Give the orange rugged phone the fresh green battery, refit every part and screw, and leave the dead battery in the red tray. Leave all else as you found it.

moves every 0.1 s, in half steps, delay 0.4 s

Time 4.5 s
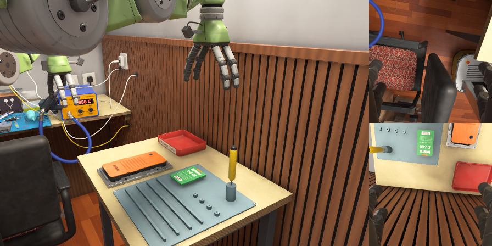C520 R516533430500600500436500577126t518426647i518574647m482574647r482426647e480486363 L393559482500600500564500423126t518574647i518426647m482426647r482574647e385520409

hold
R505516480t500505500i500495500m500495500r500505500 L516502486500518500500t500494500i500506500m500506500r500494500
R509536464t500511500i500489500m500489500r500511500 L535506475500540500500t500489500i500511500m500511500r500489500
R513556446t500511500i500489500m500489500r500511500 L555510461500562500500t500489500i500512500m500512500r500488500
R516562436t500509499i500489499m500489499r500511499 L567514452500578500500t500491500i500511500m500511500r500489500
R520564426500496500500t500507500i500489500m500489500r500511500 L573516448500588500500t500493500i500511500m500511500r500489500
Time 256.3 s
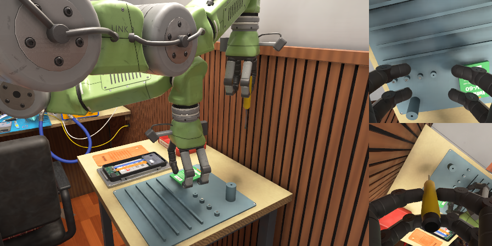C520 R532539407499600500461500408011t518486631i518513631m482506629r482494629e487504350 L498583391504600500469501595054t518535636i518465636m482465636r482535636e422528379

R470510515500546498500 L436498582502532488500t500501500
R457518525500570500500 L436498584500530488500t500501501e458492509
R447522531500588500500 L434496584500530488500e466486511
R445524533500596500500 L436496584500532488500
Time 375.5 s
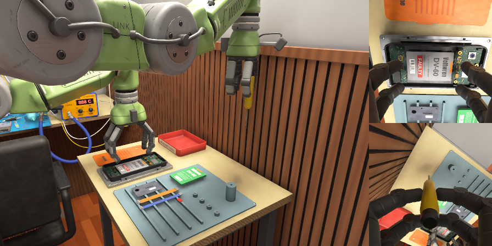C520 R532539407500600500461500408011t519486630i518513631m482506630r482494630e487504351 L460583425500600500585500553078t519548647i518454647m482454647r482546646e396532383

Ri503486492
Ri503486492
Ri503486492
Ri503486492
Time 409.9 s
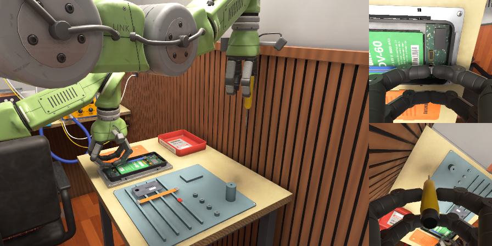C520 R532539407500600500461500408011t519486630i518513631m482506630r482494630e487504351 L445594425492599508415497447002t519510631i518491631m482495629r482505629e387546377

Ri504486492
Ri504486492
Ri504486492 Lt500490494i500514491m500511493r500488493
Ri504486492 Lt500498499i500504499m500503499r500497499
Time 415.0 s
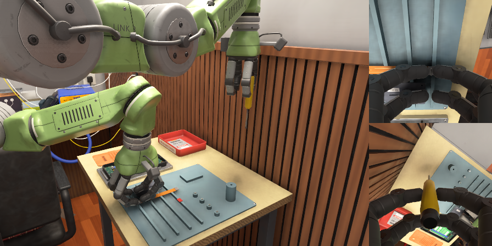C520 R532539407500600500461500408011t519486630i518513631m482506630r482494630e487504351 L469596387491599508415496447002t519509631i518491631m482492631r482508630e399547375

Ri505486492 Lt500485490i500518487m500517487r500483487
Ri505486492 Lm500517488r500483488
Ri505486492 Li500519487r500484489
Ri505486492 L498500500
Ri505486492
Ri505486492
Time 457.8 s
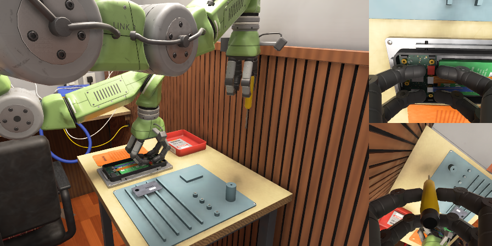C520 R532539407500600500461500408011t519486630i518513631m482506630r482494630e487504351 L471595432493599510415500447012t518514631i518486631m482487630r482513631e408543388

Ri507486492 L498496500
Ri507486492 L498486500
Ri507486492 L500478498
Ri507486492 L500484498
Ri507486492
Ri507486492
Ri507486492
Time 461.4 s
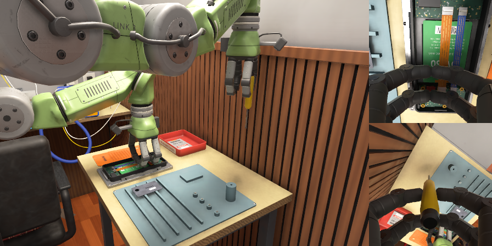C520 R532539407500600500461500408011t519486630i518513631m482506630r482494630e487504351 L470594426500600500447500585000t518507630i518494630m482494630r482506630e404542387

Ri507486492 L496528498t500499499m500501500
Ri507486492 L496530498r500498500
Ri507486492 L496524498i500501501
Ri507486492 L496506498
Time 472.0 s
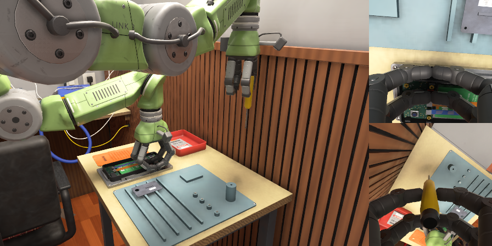C520 R532539407500600500461500408011t519486630i518513631m482506630r482494630e487504351 L476596425500600501418501443000t518507630i518494629m482494628r482507628e409543388

Ri507486492 Lr500496502
Ri507486492
Ri507486492
Ri507486492
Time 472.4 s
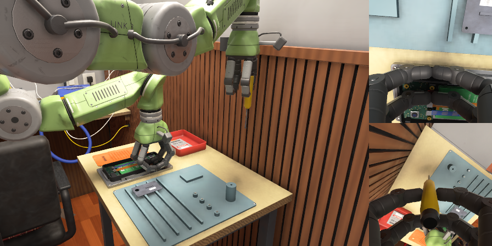C520 R532539407500600500461500408011t519486630i518513631m482506630r482494630e487504351 L476597425501600502418502443000t518507630i518494629m482494626r482508627e409543388

Ri507486492 Lm500502502
Ri507486492
Ri507486492 Lr500495502
Ri507486492
Ri507486492
Ri507486492
Ri507486492 Lm500503502
Ri507486492
Ri507486492 L496508498r500494502
Ri507486492 L496492498496502502500
Ri507486492 L496478498496510500500r500495501
Ri507486492 L494468498498522498500
Ri507486492 L490472494500548500500
Ri507486492 L486484492500572500500
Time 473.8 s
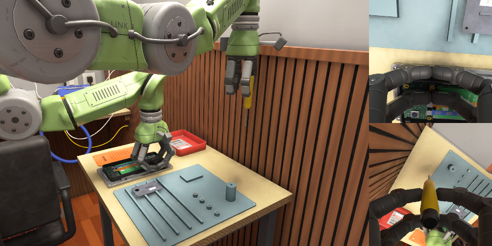C520 R532539407500600500461500408011t519486630i518513631m482506630r482494630e487504351 L476596425500600502418501443000t518507630i518494629m482494627r482508628e409543388

Ri507486492 L484494494500584500500t500498499
Ri507486492 L486498498500588500500
Ri507486492 L486500502500588500500r500497498
Ri507486492 L488498504500588500500
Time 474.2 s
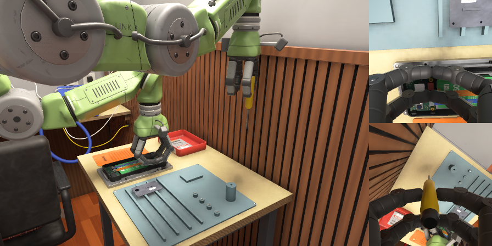C520 R533539407500600500461500408011t519486630i518513631m482506630r482494630e487504351 L476592425500600501409500459000t518507630i518494629m482494630r482506630e408543388

Ri507486492 L486498504500588502500
Ri507486492 L488498506500588500500m500503499
Ri507486492 L488498506500578500500
Ri507486492 L492498506500562500500
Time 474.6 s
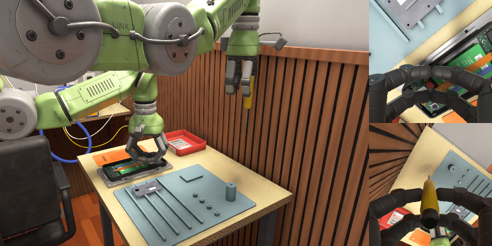C520 R532539407500600500461500408011t519486630i518513631m482506630r482494630e487504351 L473591424501600500402501521000t518507630i518494629m482494630r482506630e406543387

Ri507486492 L496498504500538500500
Ri507486492 L498500500r500498498
Ri507486492 Lm500502498
Ri507486492
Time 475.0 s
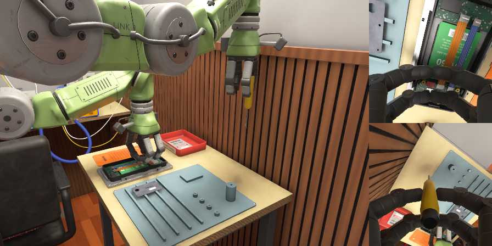C520 R532539407500600500461500408011t519486630i518513631m482506630r482494630e487504351 L470591425501600500433501574000t518507630i518494629m482494630r482506630e404542387

Ri507486492
Ri507486492 Lm500502499
Ri507486492
Ri507486492
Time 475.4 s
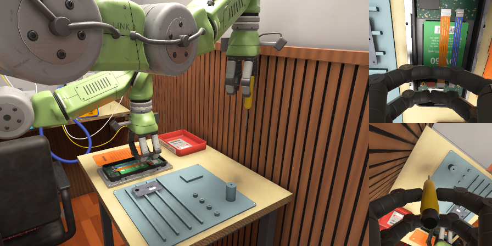C520 R532539407500600500461500408011t519486630i518513631m482506630r482494630e487504351 L470591426500600500446501584000t518507630i518494629m482494630r482507630e404542387

Ri507486492 Lr500498499
Ri507486492 Lt500501500i500500499m500500499r500500499
Ri507486492 Lt500505500i500495500m500495500r500505500
Ri507486492 Lt500508501i500491501m500491501r500509501
Ri507486492 Li500491501
Ri507486492 Li500494501
Ri507486492 L498498498r500502500
Ri507486491 L498484498
Ri507486491 L500470498
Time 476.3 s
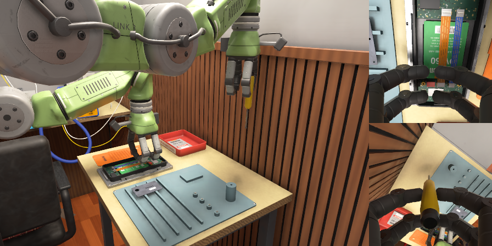C520 R532539407500600500461500408011t519486630i518513631m482506630r482494630e487504351 L470591426500600500446501584008t518513630i518489630m482488630r482512630e404542387

Ri507486492 L507466478502502496500t500499500i500501500m500501500r500499500
Ri507486492 L513474452506502494500
Ri507486492 L520490428508500490500
Ri507486492 L526504419508500488500
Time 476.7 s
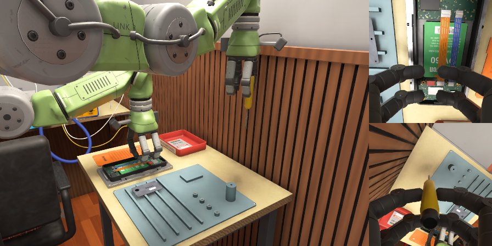C520 R532539407500600500461500408011t519486630i518513631m482506630r482494630e487504351 L470588426501600500446501584015t518516631i518485630m482485631r482515631e404542387

Ri507486492 L524510427506500490500
Ri507486492 L519508442502500492500
Ri507486492 L513508456
Ri507486492 L511508464
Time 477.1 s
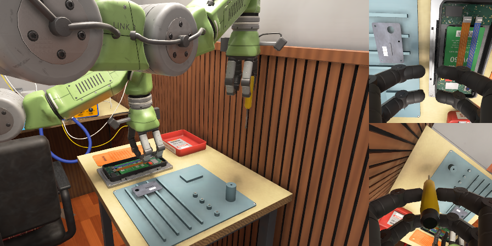C520 R532539407500600500461500408011t519486630i518513631m482506630r482494630e487504351 L473585415506600504447500584013t518515631i518486630m482486631r482515631e402542383

Ri507486491 L507512476
Ri507486491 L502514488
Ri507486492
Ri507486492 L498502498
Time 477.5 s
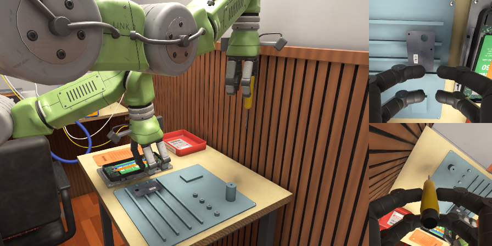C520 R532539407500600500461500408011t519486630i518513631m482506630r482494630e487504351 L478587404510599506447500585013t518515631i518486630m482486631r482515631e399544379

Ri507486492
Ri507486492
Ri507486492
Ri507486492
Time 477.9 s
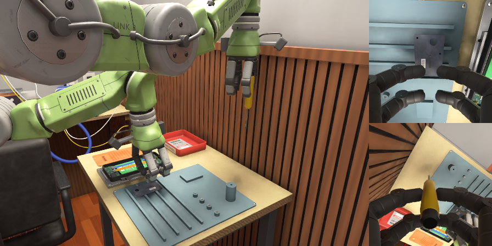C520 R532539407500600500461500408011t519486630i518513631m482506630r482494630e487504351 L479589401510599506447500585013t518515631i518486630m482486631r482515631e399545378

Ri507486492
Ri507486491
Ri507486491 L498500498
Ri507486492 L500514498
Ri507486492 L500532498
Ri507486492 L500532498
Ri507486492 L500524498502502500500
Ri507486492 L500514498
Ri507486492 L498510498
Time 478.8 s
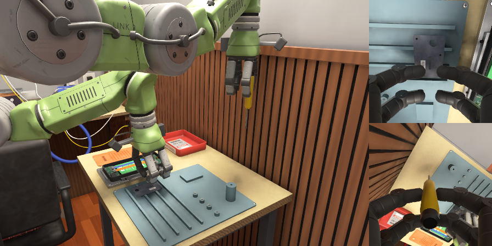C520 R532539407500600500461500408011t519486630i518513631m482506630r482494630e487504351 L479591401510599506447500585013t518515631i518486630m482486631r482515631e399545378

Ri507486492
Ri507486491
Ri507486491
Ri507486492
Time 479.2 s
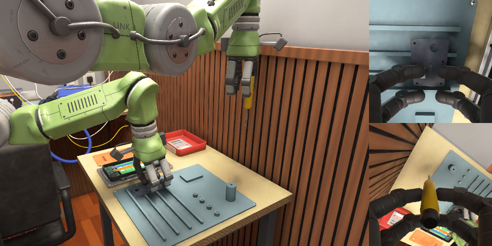C520 R532539407500600500461500408011t519486630i518513631m482506630r482494630e487504351 L479596401510599507447500585013t518515631i518486630m482486631r482515631e399546378

Ri507486492 Lt500499501i500501501m500502500r500498500
Ri507486492 Lt500496500i500504500m500505500r500495500
Ri507486492 Lt500501500i500505500
Ri507486492 L498502498i500505500m500505500r500495500
Ri507486492 Li500504501m500505500r500495500
Ri507486492 Li500504501m500505500r500495500
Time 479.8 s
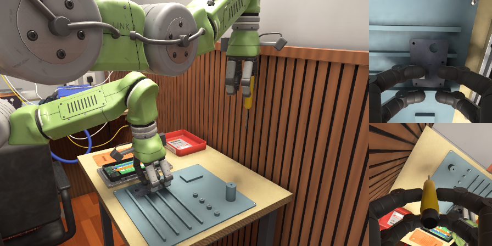C520 R532539407500600500461500408011t519486630i518513631m482506630r482494630e487504351 L479596401510599507447500585011t518514630i518486630m482486631r482514631e399546378

Ri507486491 Li500504501m500504500r500495500
Ri507486491 Lt500497500i500502499m500503498r500497498
Ri507486492 Lt500494498i500505496m500507495r500494495
Ri507486492 Lt500491496i500509493m500511492r500490492
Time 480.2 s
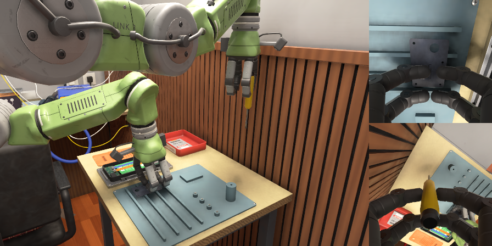C520 R532539407500600500461500408011t519486630i518513631m482506630r482494630e487504351 L479597401510599507447500585006t518514630i518492630m482492631r482508631e398546378

Ri507486492 Lt500492496i500510494m500512493r500489493
Ri507486492 Lt500494498
Ri507486492 Lr500489494
Ri507486492 Lt500494497i500509495
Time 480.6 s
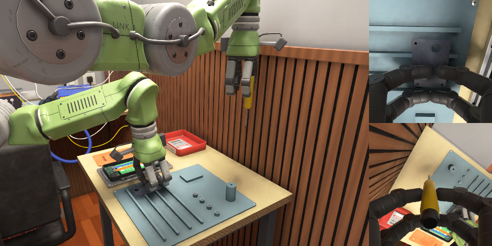C520 R532539407500600500461500408011t519486630i518513631m482506630r482494630e487504351 L479597401510599507447500585000t518511629i518496629m482494630r482506630e399546378

Ri507486492 Lt500494497i500510495r500488494
Ri507486491
Ri507486491 L498494500
Ri507486492 L498488500
Ri507486492 L500476506500510498500r500489494
Ri507486492 L502466512500526498500t500495497i500507496m500509495r500491496
Ri507486492 L503472524500550500500
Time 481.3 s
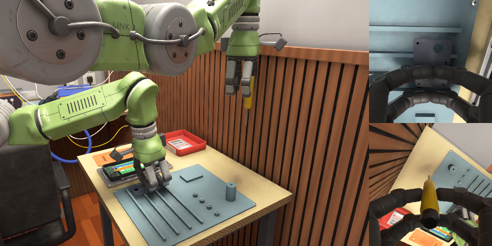C520 R532539407500600500461500408011t519486630i518513631m482506630r482494630e487504351 L479597401510599507447500585000t518510630i518496629m482495630r482505630e398546378

Ri507486492 L505488534500572502500t500494497m500510495r500491495
Ri507486492 L503498540500584500500t500493496i500508495m500511493r500490494
Ri507486491 L501500542500588500500i500509494m500512493r500488493
Ri507486491 L497498540502588500500t500493495i500510493m500513492
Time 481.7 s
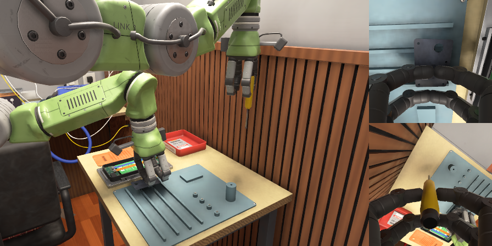C520 R532539407500600500461500408011t519486630i518513631m482506630r482494630e487504351 L479591403512599505459500591000t518510630i518497629m482494631r482505630e399545379

Ri507486492 L495498540502588500500t500492495
Ri507486492 L493498540502588498500
Ri507486492 L491498542500588498500
Ri507486492 L491498542500572500500
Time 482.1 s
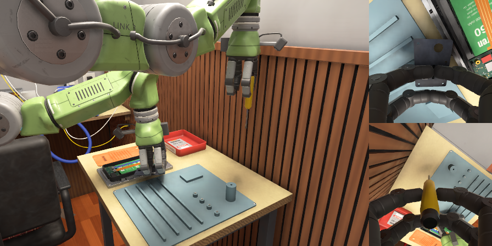C520 R532539407500600500461500408011t519486630i518513631m482506630r482494630e487504351 L480591410512599498511501599000t518510630i518496630m482494631r482505630e402543382

Ri507486492 L493498542502552500500
Ri507486492 L495500542502530500500
Ri507486491 L497498540502512500500
Ri507486491 L497504526
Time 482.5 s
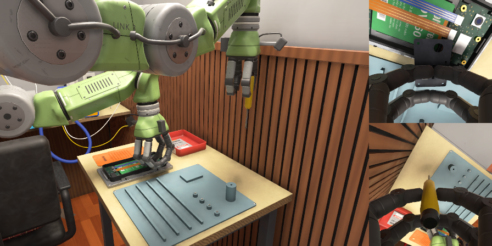C520 R532539407500600500461500408011t519486630i518513631m482506630r482494630e487504351 L479591419509599491569500573000t518510630i518496630m482495631r482505630e406540387

Ri507486492 L500510512
Ri507486492 L500510502500500500500
Ri507486492
Ri507486492
